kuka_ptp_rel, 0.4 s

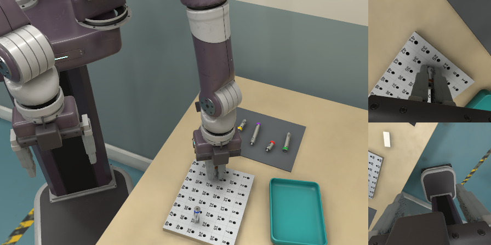R joints -35 25 28 84 0 43 35, 410 54 208, 0 0 -100, 0 -100 0, 94. L joints 27 42 36 88 0 13 -36, 387 358 34, 0 0 -100, 14 99 0, 12. Torso joints 773. Camera 892 140 722, -69 20 -70, 29 96 -1

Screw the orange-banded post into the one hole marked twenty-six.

R: PTP_REL {A1 -0.10, A2 0.10, A3 -0.05, A4 -0.11, A5 -0.04, A6 0.09, A7 0.12}
L: PTP_REL {A1 0.19, A2 0.22, A3 0.20, A4 -0.56, A5 0.36, A6 0.24, A7 -47.98}
L: GRIP(0.0)
